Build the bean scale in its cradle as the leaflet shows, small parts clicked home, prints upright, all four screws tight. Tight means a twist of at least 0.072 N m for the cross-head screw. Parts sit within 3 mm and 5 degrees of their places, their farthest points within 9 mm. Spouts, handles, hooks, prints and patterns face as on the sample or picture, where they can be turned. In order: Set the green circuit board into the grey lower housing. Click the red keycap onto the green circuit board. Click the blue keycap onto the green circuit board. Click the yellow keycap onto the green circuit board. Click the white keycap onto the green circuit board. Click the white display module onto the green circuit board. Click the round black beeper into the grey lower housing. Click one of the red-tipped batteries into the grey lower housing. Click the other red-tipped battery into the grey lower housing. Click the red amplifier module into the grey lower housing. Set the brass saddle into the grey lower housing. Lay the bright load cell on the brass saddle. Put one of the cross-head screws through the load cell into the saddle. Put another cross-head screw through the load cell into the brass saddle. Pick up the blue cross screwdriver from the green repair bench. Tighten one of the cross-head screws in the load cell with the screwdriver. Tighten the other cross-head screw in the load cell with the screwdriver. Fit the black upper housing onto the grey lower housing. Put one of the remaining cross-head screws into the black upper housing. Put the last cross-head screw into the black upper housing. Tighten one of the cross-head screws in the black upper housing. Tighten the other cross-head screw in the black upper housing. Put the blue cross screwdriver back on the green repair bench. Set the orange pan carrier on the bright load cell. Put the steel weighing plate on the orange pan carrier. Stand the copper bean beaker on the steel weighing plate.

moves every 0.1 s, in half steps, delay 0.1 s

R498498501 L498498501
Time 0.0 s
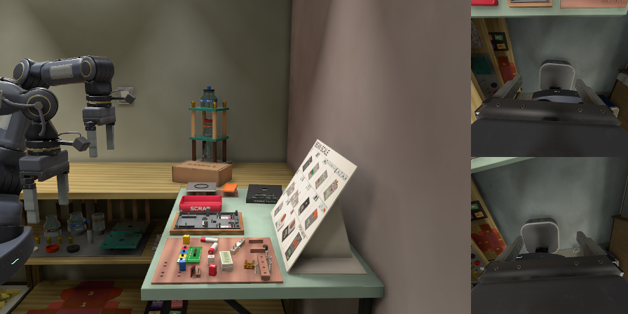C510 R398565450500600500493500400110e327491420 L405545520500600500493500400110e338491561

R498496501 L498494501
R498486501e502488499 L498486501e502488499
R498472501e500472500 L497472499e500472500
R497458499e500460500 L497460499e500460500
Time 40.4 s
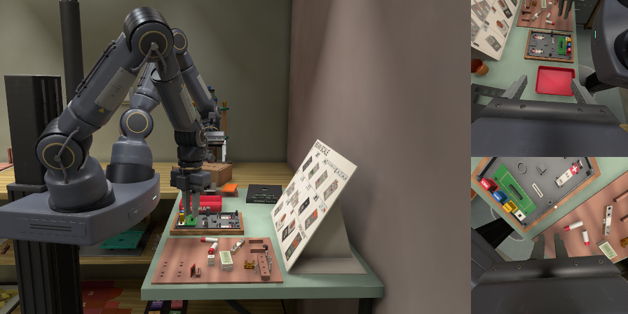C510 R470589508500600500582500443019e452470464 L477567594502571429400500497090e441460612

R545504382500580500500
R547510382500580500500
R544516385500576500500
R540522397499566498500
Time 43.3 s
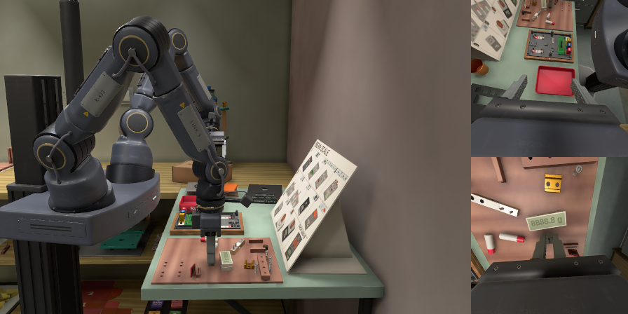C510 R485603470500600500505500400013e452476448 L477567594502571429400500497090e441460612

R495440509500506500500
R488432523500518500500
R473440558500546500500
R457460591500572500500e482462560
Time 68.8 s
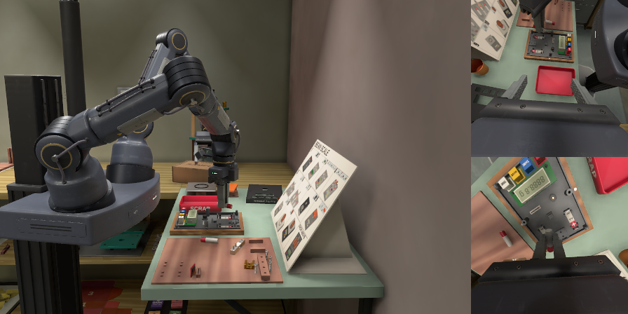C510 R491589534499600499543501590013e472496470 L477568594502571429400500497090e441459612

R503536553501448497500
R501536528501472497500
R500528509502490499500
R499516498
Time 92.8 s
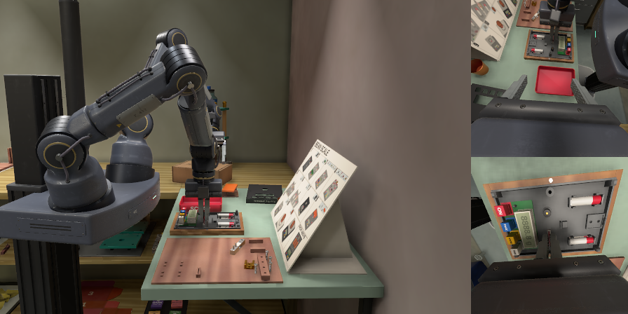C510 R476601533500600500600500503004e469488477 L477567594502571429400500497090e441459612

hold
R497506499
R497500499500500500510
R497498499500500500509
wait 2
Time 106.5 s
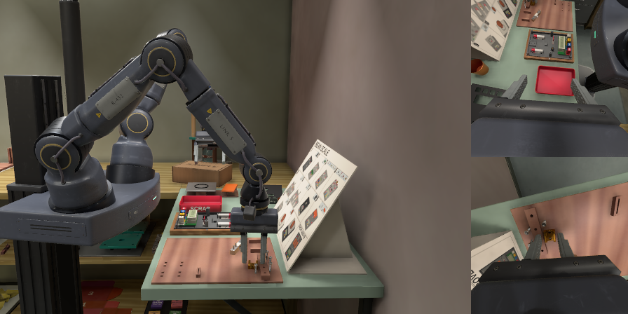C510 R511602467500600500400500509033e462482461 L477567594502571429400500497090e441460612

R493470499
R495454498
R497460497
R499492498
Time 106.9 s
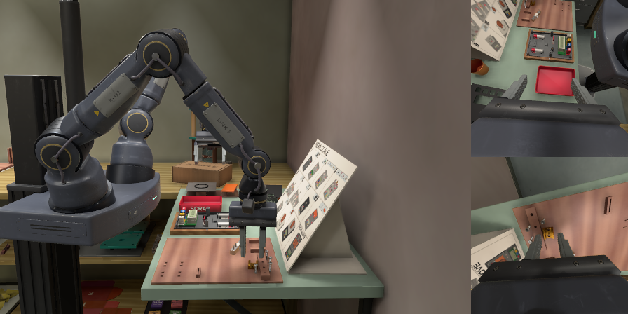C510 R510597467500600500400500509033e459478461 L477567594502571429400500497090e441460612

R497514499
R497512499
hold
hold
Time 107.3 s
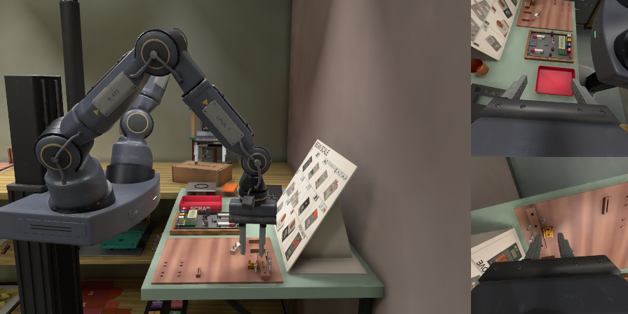C510 R510597467500600500400500509033e459478461 L477568594502571429400500497090e441460612

R500500500500500500497
hold
hold
R497498499
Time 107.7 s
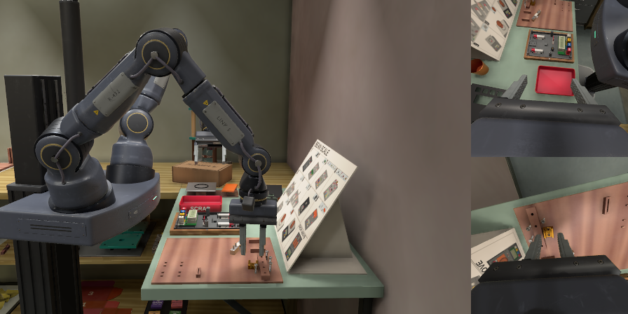C510 R510597467500600500400500509032e459479461 L477567594502571429400500497090e441460612

hold
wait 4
R500508500
R502518499500498500500
R502528499
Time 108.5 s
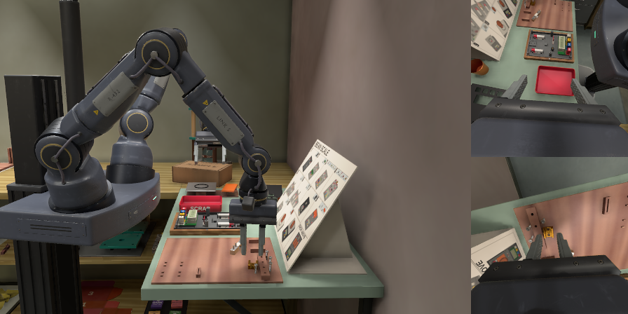C510 R510597467500600500400500509030e460479461 L477567594502571429400500497090e441460612

R500530500499498498500
R497526499
R497516499
R497512499
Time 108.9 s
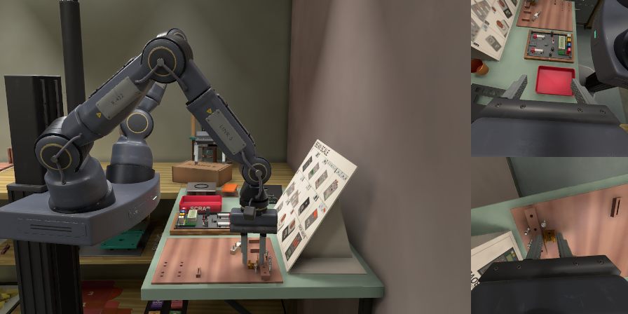C510 R511603467500600499400500508030e462482461 L477567594502571429400500497090e441460612

R497512499501500502480
hold
hold
hold
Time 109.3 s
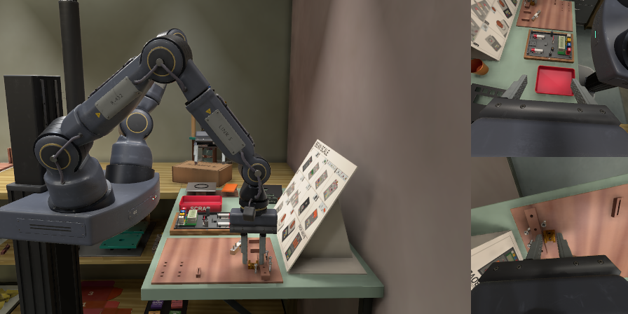C510 R511603467501600500400501508029e462482461 L477568594502571429400500497090e441460612

hold
hold
hold
hold
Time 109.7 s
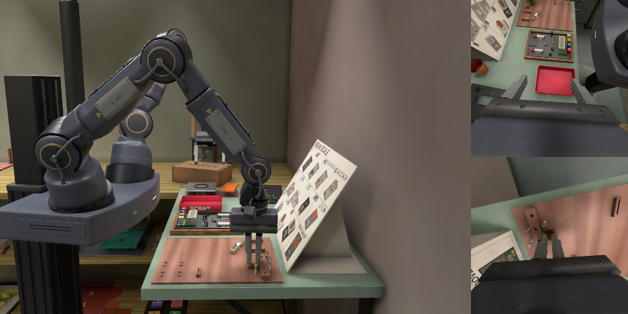C510 R511602467500600500400500508010e463482461 L477568594502571429400500497090e441460612

R497506497
R497496497
R493484499
R489472500
R487470499
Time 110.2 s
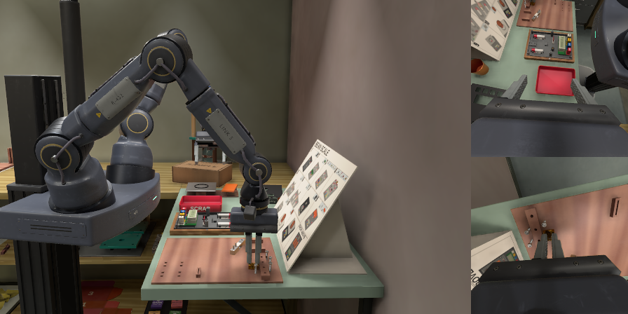C510 R511601467500600500400500508009e462481461 L477568594502571429400500497090e441460612

R487478499
R490488498
hold
R497498499
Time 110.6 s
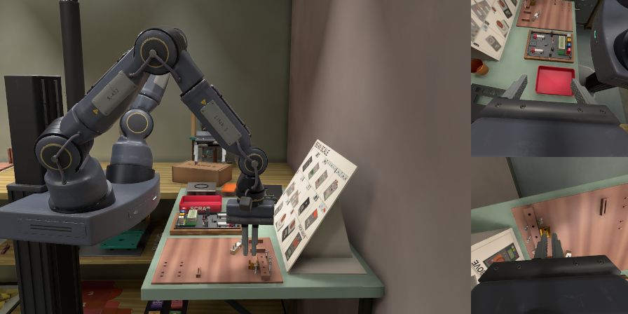C510 R508597467500600500400500508009e459478461 L477567594502571429400500497090e441460612

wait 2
R500510500500498500500
R500522500500496500500
R499528498
R497524499
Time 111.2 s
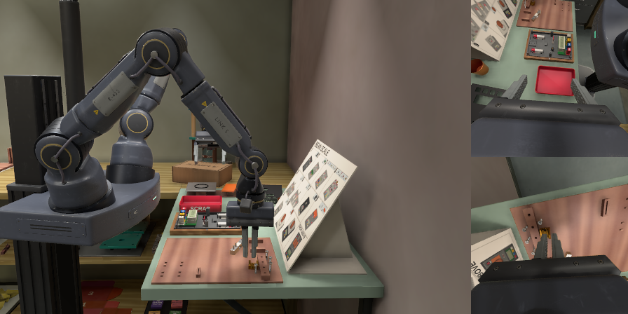C510 R509598467500600500400500507009e460479461 L477567594502571429400500497090e441460612

R497520499
R497516499
hold
hold
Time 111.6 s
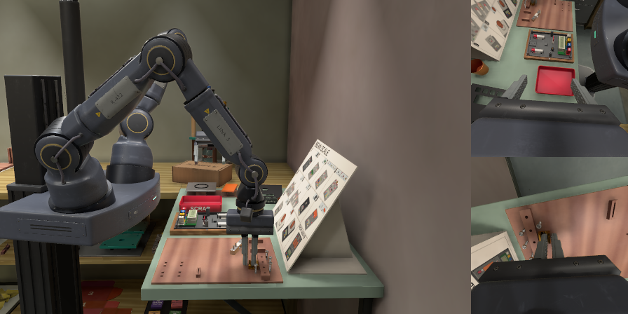C510 R508603467500600500400500506009e462482461 L477567594502571429400500497090e441460612

hold
R498500501500500500491
hold
hold
hold
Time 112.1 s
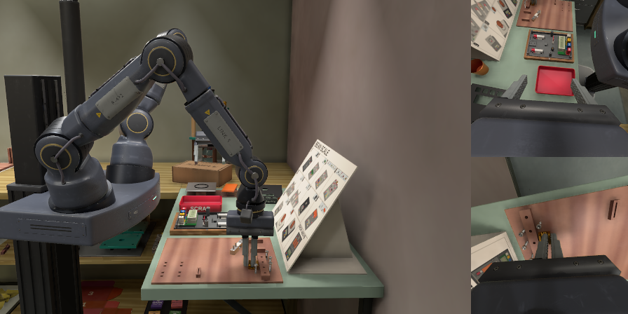C510 R509604467500600500400500506006e462482461 L477567594502571429400500497090e441460612

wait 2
R497484499
R497466499
R498442505502496499500
R495432518500486500500e467464495
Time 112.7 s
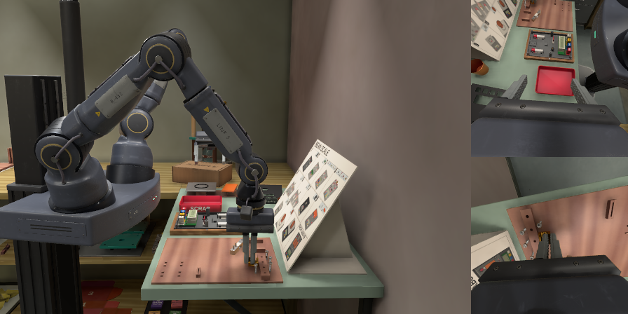C510 R509601467500600500400500506004e461480461 L477567594502571429400500497090e441460612

R488438553500462500500
R482458589500438500500
R480474614500422500500
R480482620500418500500
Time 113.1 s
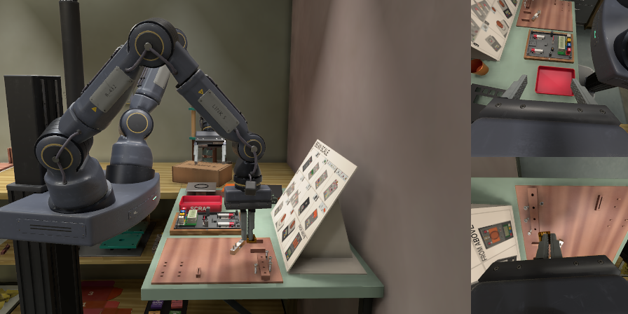C510 R507589477500600500402500481004e455473463 L477567594502571429400500497090e441460612

R479488622500416500500
R479494627500414500500
R481502626500414500500
R482508624500416500500
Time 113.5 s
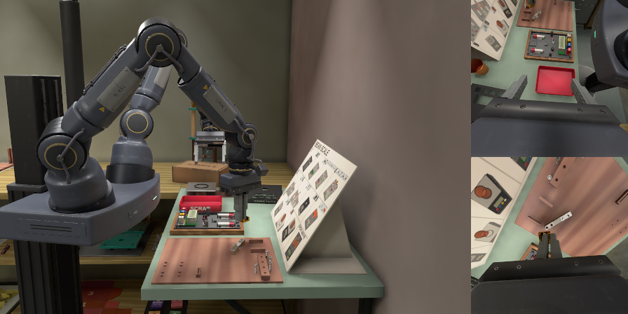C510 R503587503500600499430500429004e457473472 L477567594502571429400500497090e441460612

R483514621503416501500e531536547
R483520616503420501500e532542549
R486528593502438499500e529542546
R489534566499456498500
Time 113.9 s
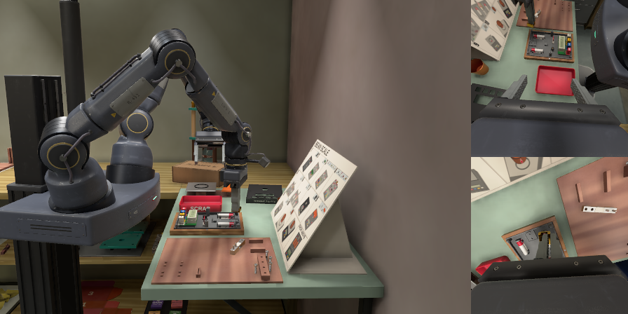C510 R500590528499600500482500402004e462480483 L477568594502571429400500497090e441460612

R494534531500478500500
R496528511502492499500
R499514498502500499500
hold
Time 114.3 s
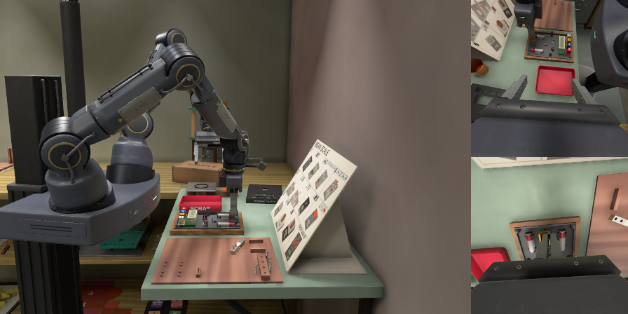C510 R499597537500600500503500400004e466486489 L477568594502571429400500497090e441460612

hold
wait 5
R497500499
hold
hold
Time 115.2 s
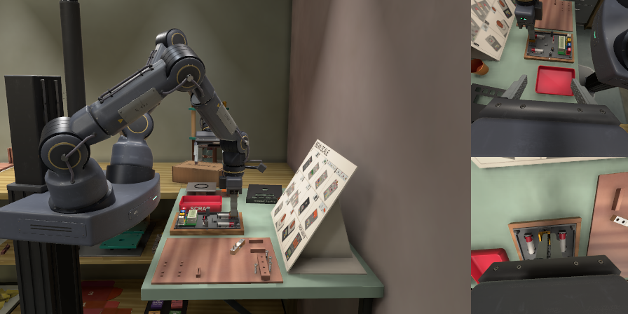C510 R499597537500600500503500400004e466486489 L477568594502571429400500497090e441460612

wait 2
R498502501
R498506501
R498510501499500498500
R499510498
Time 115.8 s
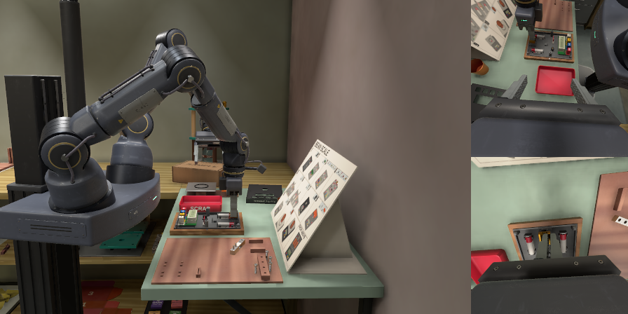C510 R499598537500600500503500400004e467486489 L477568594502571429400500497090e441460612

R497510499
R497510499
R497510499
R499510498
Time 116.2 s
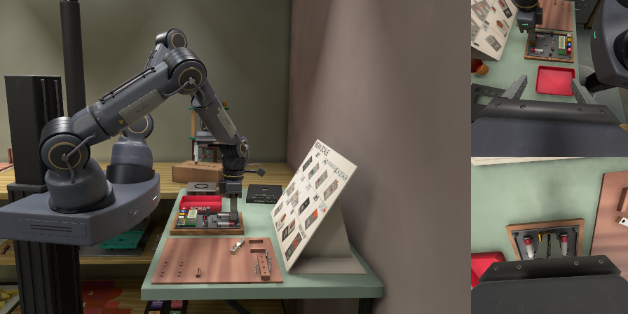C510 R499601538501600499503499400004e467488491 L477568594502571429400500497090e441460612

hold
R499498498
hold
hold
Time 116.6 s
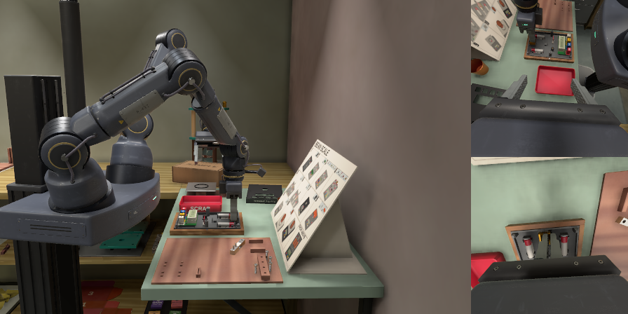C510 R499601537501600499503499400004e467488491 L477568594502571429400500497090e441460612

hold
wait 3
R497496497
R497492497
R497496499
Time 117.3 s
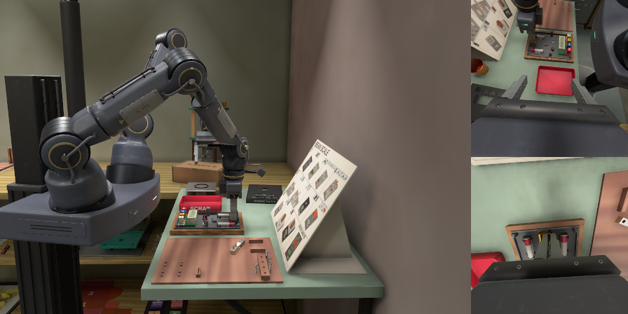C510 R499601537501600499503499400004e467488491 L477568594502571429400500497090e441460612

R497504499
R499508498
R499506498
R499506498
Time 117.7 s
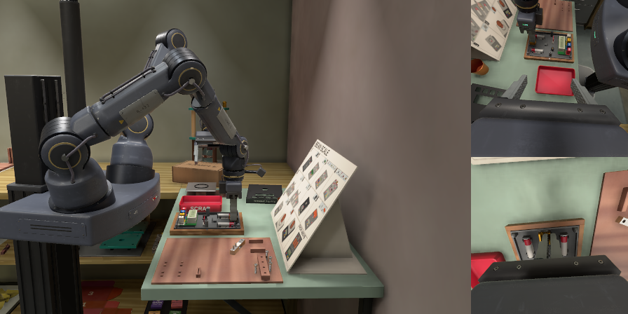C510 R499601537500600499503499400004e467488491 L477567594502571429400500497090e441460612

R499498498
hold
hold
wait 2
R497498499
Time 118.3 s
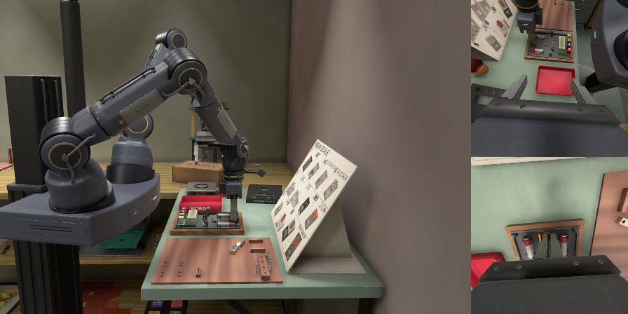C510 R499601537501600499503499400004e467488491 L477567594502571429400500497090e441460612

hold
hold
R499498498
R499500498
hold
R496500500
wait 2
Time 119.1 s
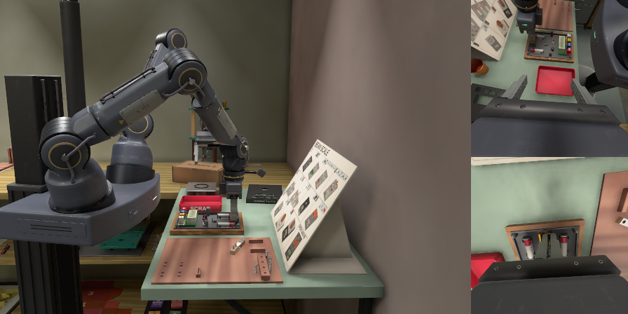C510 R499601537501600499503499400004e467488491 L477568594502571429400500497090e441460612

hold
R497498497
hold
R498498496
hold
R501500497
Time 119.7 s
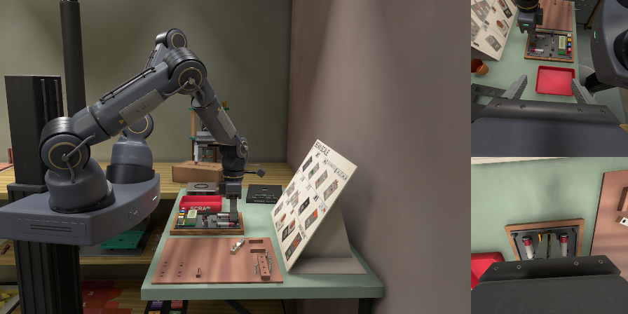C510 R499601537501600499503499400004e467488491 L477568594502571429400500497090e441460612

R500500500
hold
hold
hold
R497500499
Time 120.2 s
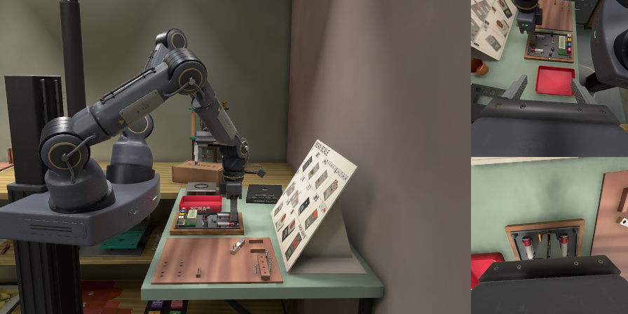C510 R499601537501600499503499400004e467488491 L477568594502571429400500497090e441460612

R497502499
hold
R497502499
hold
hold
R497498499
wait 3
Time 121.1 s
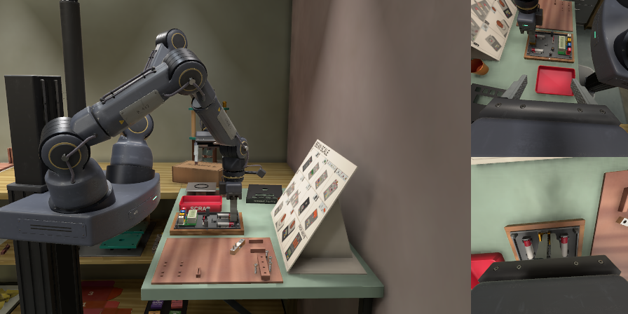C510 R499602537501600499503499400004e467488491 L477568594502571429400500497090e441460612

R499498498500500500510
R499498498500500500505
hold
hold
R497498499
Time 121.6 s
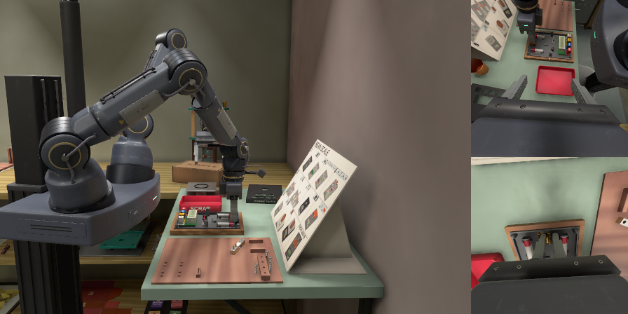C510 R499602537500600499503499400008e467488491 L477567594502571429400500497090e441460612

R497488499
R497476497
R498458486502490499500
R500446470502478499500
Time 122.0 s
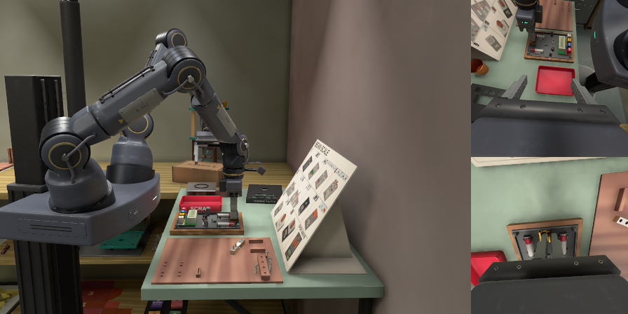C510 R499599537501600499503499400008e467487490 L477568594502571429400500497090e441460612

R503452437500456500500
R504470409498434501513
R506484388498420501500
R506492384500414500500
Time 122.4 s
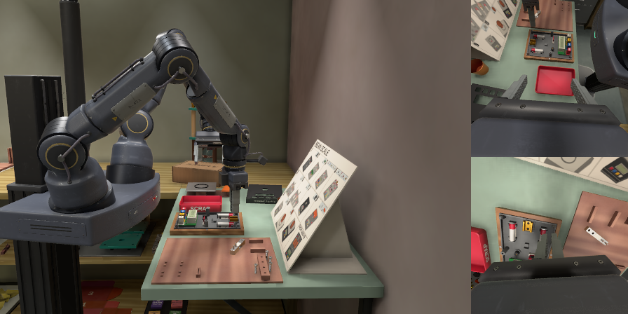C510 R500590523501600500538499408008e464481478 L477568594502571429400500497090e441460612

R505502387501414502500
R505510391501418502500
R505518402498428501500e491524419
R504524424497444499500
